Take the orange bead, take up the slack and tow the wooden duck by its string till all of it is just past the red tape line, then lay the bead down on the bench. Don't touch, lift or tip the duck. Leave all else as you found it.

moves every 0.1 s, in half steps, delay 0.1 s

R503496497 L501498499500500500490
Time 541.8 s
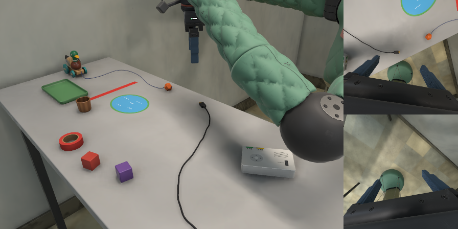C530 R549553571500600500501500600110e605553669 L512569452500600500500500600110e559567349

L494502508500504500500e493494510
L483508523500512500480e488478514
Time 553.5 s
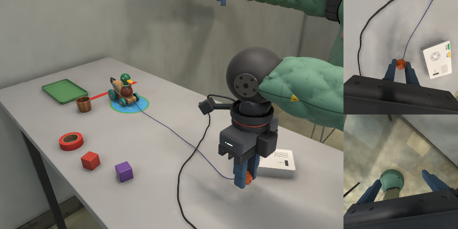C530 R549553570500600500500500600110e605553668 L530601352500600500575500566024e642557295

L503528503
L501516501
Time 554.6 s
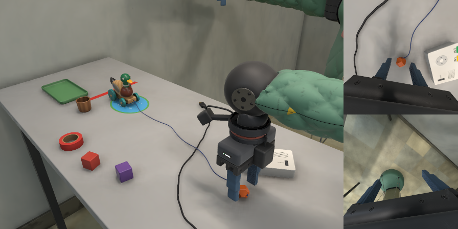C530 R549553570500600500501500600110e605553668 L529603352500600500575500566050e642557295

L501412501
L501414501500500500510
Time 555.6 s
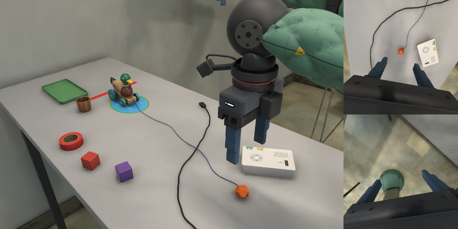C530 R549553570500600500501500600110e605553668 L529580351500600500575500566070e639555296

hold
hold
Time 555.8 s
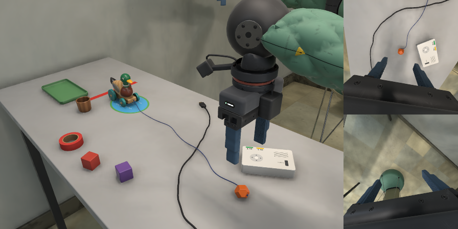C530 R549553570500600500501500600110e605553668 L529580351500600500575500566070e639555296

hold
hold
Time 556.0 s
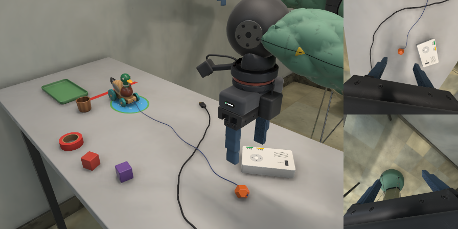C530 R549553570500600500501500600110e605553668 L529580351500600500575500566070e639555296

done
